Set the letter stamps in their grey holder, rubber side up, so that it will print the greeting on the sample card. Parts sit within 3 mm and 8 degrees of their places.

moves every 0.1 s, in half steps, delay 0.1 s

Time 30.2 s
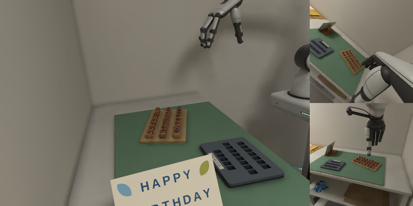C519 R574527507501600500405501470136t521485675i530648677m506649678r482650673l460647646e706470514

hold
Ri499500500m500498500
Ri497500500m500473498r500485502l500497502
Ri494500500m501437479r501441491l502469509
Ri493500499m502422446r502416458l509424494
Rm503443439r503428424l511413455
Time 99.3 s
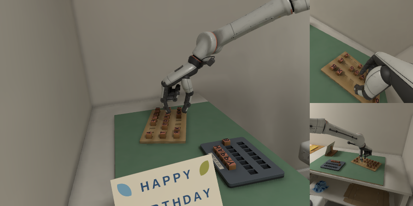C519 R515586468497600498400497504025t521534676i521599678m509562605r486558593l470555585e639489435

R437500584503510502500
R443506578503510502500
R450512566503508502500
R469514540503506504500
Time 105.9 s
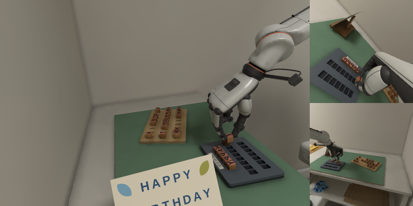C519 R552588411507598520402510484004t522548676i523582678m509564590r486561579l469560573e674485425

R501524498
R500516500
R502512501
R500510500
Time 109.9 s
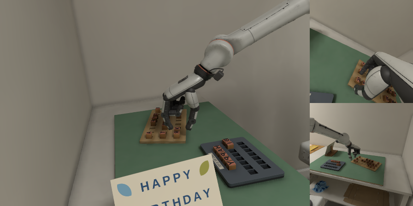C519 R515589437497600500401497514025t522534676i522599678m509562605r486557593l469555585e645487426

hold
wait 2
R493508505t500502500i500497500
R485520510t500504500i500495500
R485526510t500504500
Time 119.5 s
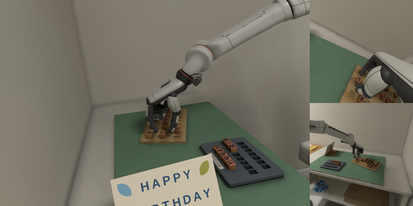C519 R499594440497600500401497514017t522539676i522594678m509562605r486558594l469555584e631491428

R501510503t500504500i500496500
R503504499t500504500i500496500
R503502499t500504500i500496500
Rt499504500i500495500
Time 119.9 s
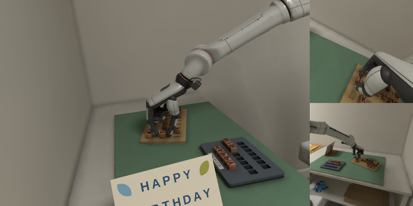C519 R499596440497600500401497514011t522543677i522590678m509562605r486558594l469555584e629492428

Rt500504500i501495500
Rt500504500i501495500m499500500
Rt500503499i500497499m500500499r500500499
R502492501t501510497i501490497m500500496r500500496l501501497
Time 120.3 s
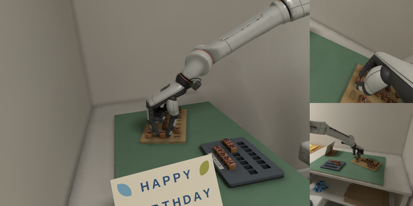C519 R499596440497600501401497514006t521547677i523586679m508562605r486558594l469555584e629492428

R503482499t502517494i502484494m501500495l501501496
R507462495t502518494i503483494m500500495r500500496
R518450487501498498500t502519494i503482494m500500495r500500496l501501496
R542452470504494497500m500500496r500500496
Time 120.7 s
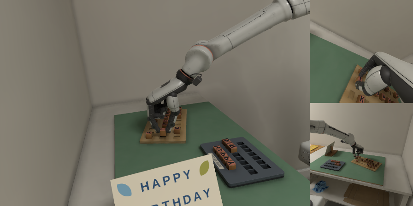C519 R500593440497600500401497514004t522548676i522584678m509562601r486557590l470556581e631491428

R564470455506490494500t502518495m500500496r499500496l501501497
R578486443508488493500m500500496r499501496l500501497
R584494439508486493500
R586498436508484490500m500500496r500501496l500501497
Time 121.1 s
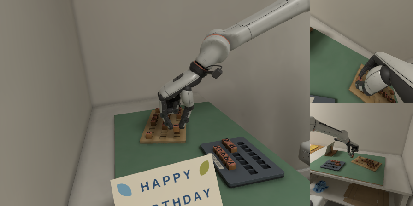C519 R514585429499600506400499506004t522548676i523584678m509563595r486558585l470558576e643487425

R589500435508484490500m500500496r500501496l500501497
R589502435508486490500
R589500435508486490500m500501497r500502498l500501498
R586500436508486490500
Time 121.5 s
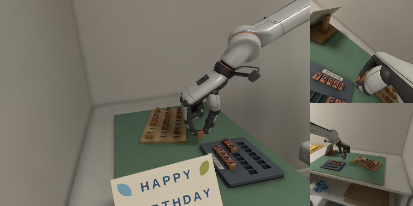C519 R532585416503599512400504496003t522549676i523584678m509563591r486559581l469559573e658485423

R585502437508486490500
R578506443507486492500r499502499
R567512450506488494500
R545514468504492493500
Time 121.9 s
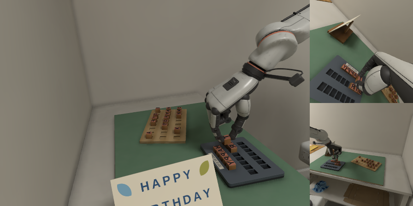C519 R549586403505598519401508486004t522549676i523584678m509564589r486561580l469560572e671485425

R522510485
R507506495
hold
hold
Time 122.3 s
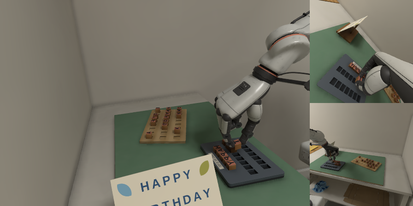C519 R554588400507598521402510484003t522549676i523584678m509564589r485561579l469560572e674485427

hold
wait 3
R499500502
hold
hold
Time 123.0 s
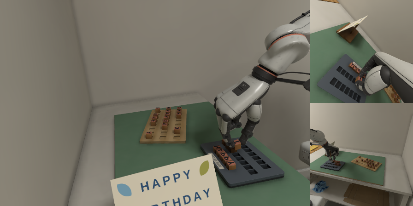C519 R554588400507598520402511484003t522549676i523584678m509564589r485561579l469560572e673485426

hold
R503510502501502503500
R503522502503502504500
R503524502
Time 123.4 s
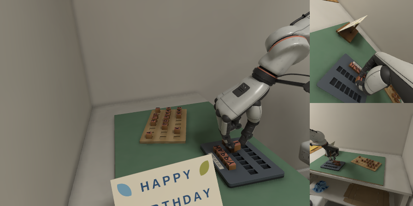C519 R554590401507598521402510485002t522550676i523583678m509564589r485561579l469560572e673485426

R502518501
R502512501499500502500
R500508500
R497504496
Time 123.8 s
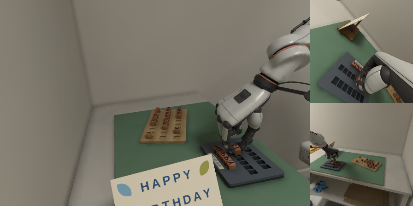C519 R554593400505598521402509484002t522550676i523583678m509564589r485561579l469560572e672485426

R496504495497500501500
R499504502485500506500
R501504510474500510500
R502504513473500512500
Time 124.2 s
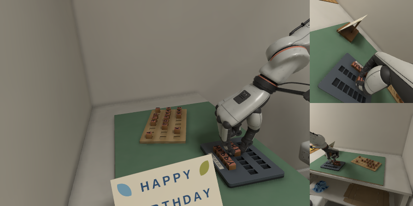C519 R554595400503599515401506484003t521549676i523583678m509564589r485561579l469560572e673485426

R502502513476500510500
R502502513478502506500
R501502510484502505500
R501500507
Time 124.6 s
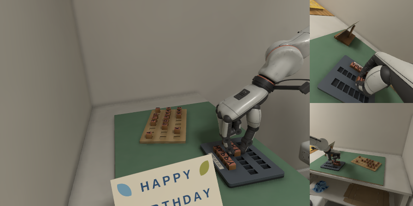C519 R554595401497600497401497484003t522549676i523583678m509564589r485561579l469560572e679486426

R503498504499500502500
hold
R502500501502500501500
R499500502
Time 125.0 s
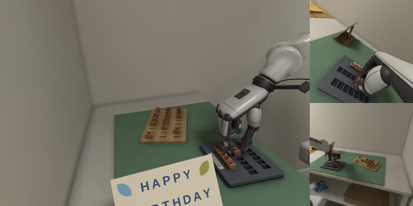C519 R554595401496600496401495484004t522548677i523584678m509564589r485561579l469560572e680486426

hold
Rt502512496i502489496
R500500500t500503499i500497499
R500502500t500499500i500501500
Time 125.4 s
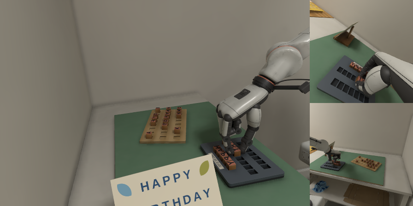C519 R554595401496600496401495484005t522548677i523584678m509564589r485561579l469560572e680486426

Rt500499500i500501500
R502498501t500498500i500502500
Rt500497500i500502500
R502492501t500493500i499507500m500500503r500499502l500499502
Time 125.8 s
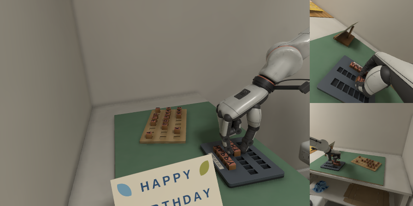C519 R554595401496600496401495484008t522546677i523587678m509564589r485561579l469560572e680486426

R503480502t500489500i499512500m500496506r500500505l501496504
R504472505i499510500m500498509r500498506l500498506
R499474513m500499505r500497510l502496506
R489476528500502500500m499501509l501499508
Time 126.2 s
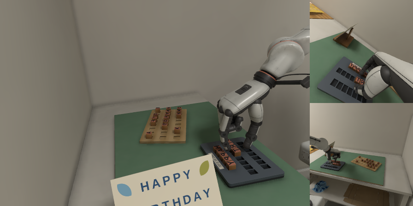C519 R555591402495600496401495485023t522535677i522598678m509561597r486560585l469557577e683486426

R473474556501506498500r500500504
R463476583501508498500m500501507r500500503l500501504
R456486595500508500500m500501503
R454494603502508501500
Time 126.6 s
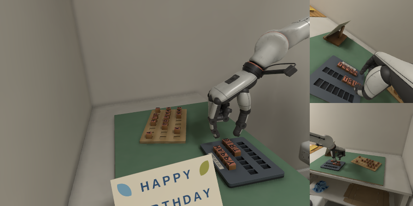C519 R549586415496600496401495489025t522534677i522599678m509562604r486558592l469556584e681486423

R453500605503510499500r500499501
R453500605503510499500
R455500601504510500500
R455500601504510500500
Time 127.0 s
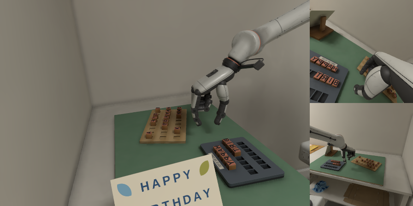C519 R540586435496600496400496494025t522534677i522599678m509562605r486557593l469556584e669485423

R455500601503510502500
R454500603503510502500
R456500599503510502500
R455500601504510500500
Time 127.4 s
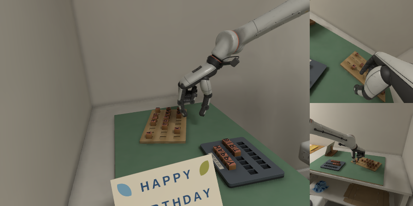C519 R529586459496600498400496502025t522534677i522599678m509562605r486557593l469556584e655485427

R455498601504510500500
R456498597503510502500
R455498601503510502500
R456502599503508502500
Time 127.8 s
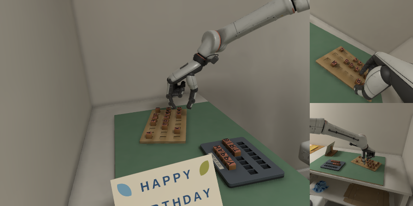C519 R521586479497600499400497508025t522534677i522599678m509562605r486557593l469556584e642488436

R460508588503508502500
R466514573503508502500
R479514546
R490510517
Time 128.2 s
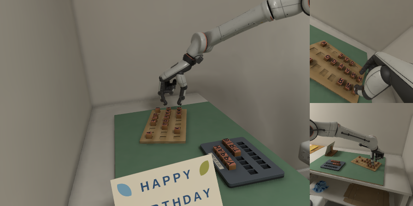C519 R512588500497600500401497514025t522534677i522599678m509562605r486557593l469556584e631494445

R497502501
R501500498
hold
hold
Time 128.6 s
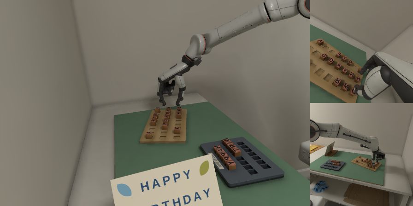C519 R511590501497600500401497514025t522534677i522599678m509562605r486557593l469556584e629495447

hold
hold
hold
R502496497
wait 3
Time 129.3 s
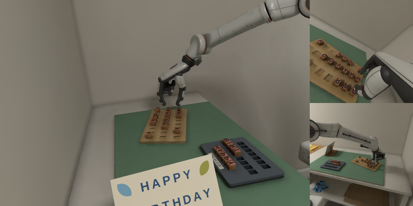C519 R511589501496600501401496514025t522534677i522599678m509562605r486557593l469556584e629495447

R492506502t500504500i500495500
R484516505t500505500
R485524506i499494500
R491524504t499504500i499494500
R495518502t500504500i500494500
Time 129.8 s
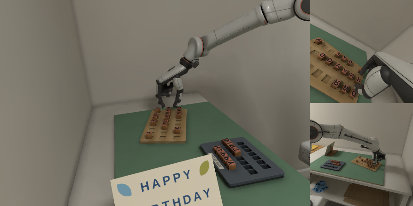C519 R508593502497600500401497514019t522538677i522595678m509562605r486557593l469556584e626497448

R498512499t500504500i501493500
Rt500504500i501493500
Rt499504500i500493500
R503498499t499504500i500493500
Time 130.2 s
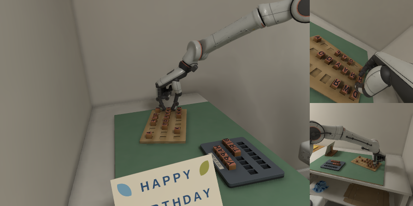C519 R507596502497600501401496514010t522543677i522587679m509562605r486557593l469556584e625498449

Rt500504500i501493500
Rt501504499i501494498
Rt501511496i502488495m500500496r500501497l501500497
R503492499t502518494i503482492r500500496l501501496
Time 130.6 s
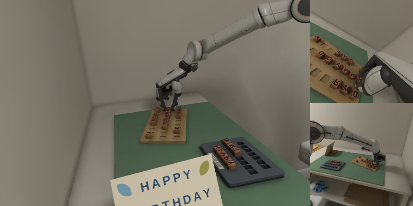C519 R507596502496600501401496514006t521545677i522583680m509562605r486557593l469556584e625498449

R504480497t502519494i503482493m500500495r500500496
R506460490m500500495r500500496l501501496
R511448476501498498500r500500496
R523454451502496497500m500500496r500501496l501501497
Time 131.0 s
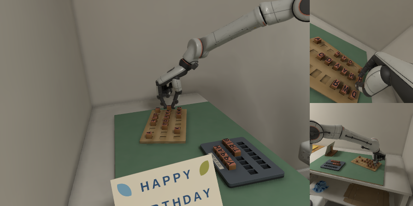C519 R508592501496600501401496514005t522545676i523582678m509563600r486557589l470557580e626497448

R535470425502494497500m500500496r500501496l500501497
R541486406505492496500
R544494401505490496500m500500496r500501496l500501497
R545500399503490495500m500500496r500501496l500501497
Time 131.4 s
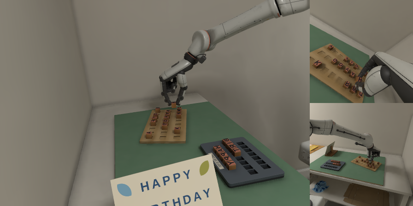C519 R514585487498600503401498510005t522545676i523582678m509563595r486558584l470558576e635491439

R545500399504492493500
R545500399504492493500m500501496r499502498l500501498
R547498395503490495500
R545498402503490495500
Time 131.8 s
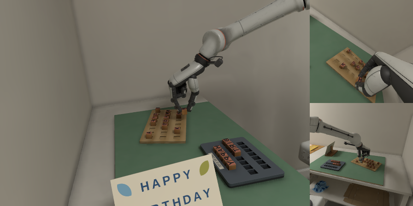C519 R523585466501600507400501504006t522545676i523582678m509563591r486559580l469559573e647486430

R545500399503492495500
R544500401503492495500
R545500399504490493500
R544500401504492493500
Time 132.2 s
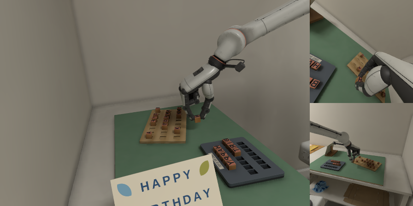C519 R532585447502599510400503498006t522545676i523582678m509564589r486560580l469560572e660485425

R545500399503492495500
R546500397503490495500
R545500399503490495500
R546500397503492495500
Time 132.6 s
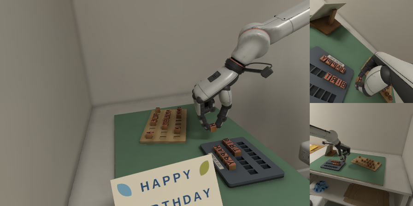C519 R542585423505599516401506491006t522545676i523582678m509564589r486560580l469560572e669485424

R544500401503492495500
R541506406503492495500
R534512423502492497500
R522512453
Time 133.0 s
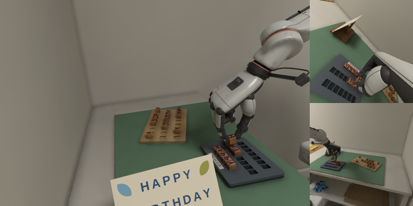C519 R552586402506598521401509486006t522545676i523582678m509564589r486560580l469560572e673485426

R511510476497498496500
R504506493
hold
hold
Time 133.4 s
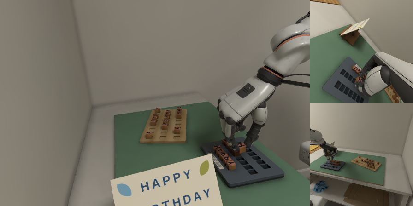C519 R555588395507597521402510484006t522545676i523582678m509564589r486560580l469560572e672485427

hold
hold
hold
hold
R498500503
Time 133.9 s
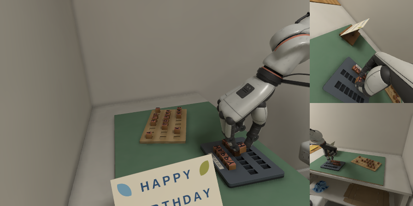C519 R555588395507598520402511484006t522545676i523582678m509564589r486560580l469560572e672485427

hold
R501500503
hold
hold
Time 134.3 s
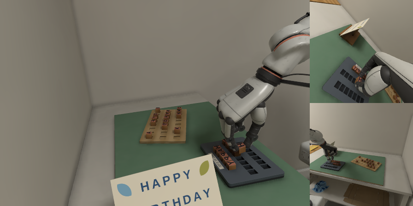C519 R555588395507598520402511484006t522545676i523582678m509564589r486560580l469560572e672485427

R500512500501502503500
R501522498502504505500
R501524498
R500518500
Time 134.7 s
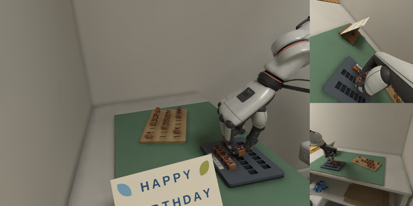C519 R555591395505598521401509485006t522545676i523582678m509564589r486560580l469560572e672485427

R500512500
R500508500
R499504497
R496504495499500502500
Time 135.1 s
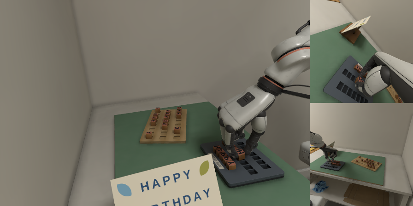C519 R554594395505598521401509485006t522545676i523582678m509564589r486560580l469560572e670485426

R499502502487500507500
R503504511474500510500
R504502514471500511500t503520494r500501499
R504502514475500509500
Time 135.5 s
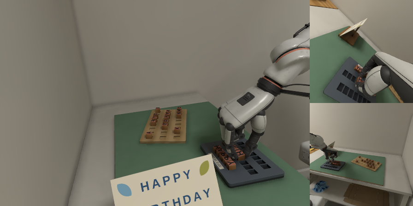C519 R554595394502599512401503485006t521545676i523581678m509564589r486560580l469560572e673485427

R503502511477500508500
R501500510483502506500
R501500507494502503500
hold
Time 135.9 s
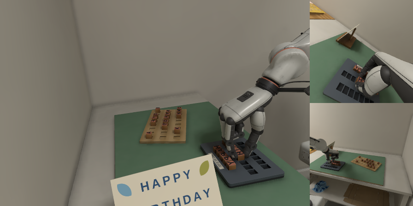C519 R554595396496600496401495485006t521545676i523581678m509564589r486561579l469560572e679486427

R502500501502500501500
hold
hold
hold
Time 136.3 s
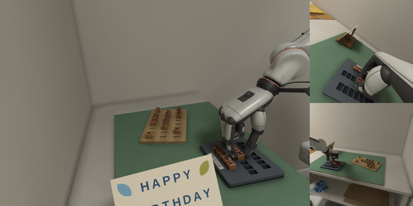C519 R555595396495600496401494485006t522545676i523581678m509564589r486561579l469560572e680486427

R500500500501500498500t501511497i501491497
Rt500501500i500499500
Rt500499500i500501500
Rt500498500i500501500
R502498501t500498500i500502500
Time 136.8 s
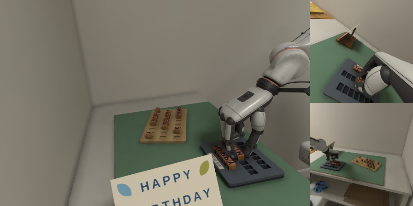C519 R554595396495600496401495485007t521544676i522583678m509564589r486561579l469560572e679486427

R503494502t500498500
R503482502t500492500i499511500m500500503r500499502l500499502
R503472504t500490500i499514500m500498510r500497509l501497507
R497474510500502500500t500493500m500499507r500499507l501498505
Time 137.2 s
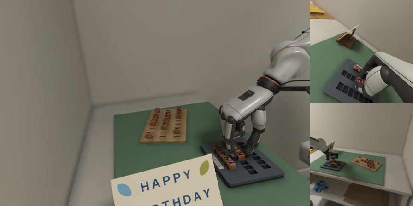C519 R555594396495600496401495485013t521541676i522586678m509564589r486561580l469560572e681486427

R487476520t500498500m500499510r500499504l501498508
R468474546500506500500m500499508r500500503l501499506
R449472570501508498500
R438482582503510499500m499500503r500500503
